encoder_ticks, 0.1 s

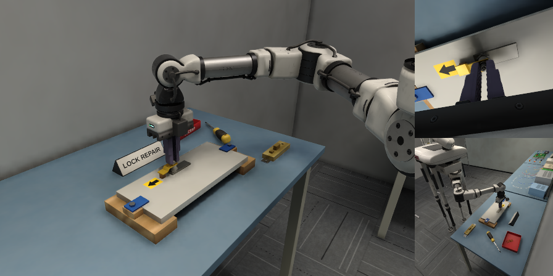R joints 35 96 -90 103 -84 89 -119, 724 140 85, 0 0 -100, 11 -99 0, 9. Torso joints 594. Base. Camera 163 506 459, 68 -59 -43, -65 -76 1
2451,3140,1027,3218,1088,3059,694,9,594,0,0,2048

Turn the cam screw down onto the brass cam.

2450,3152,1017,3217,1098,3048,1023,8,594,0,0,2048
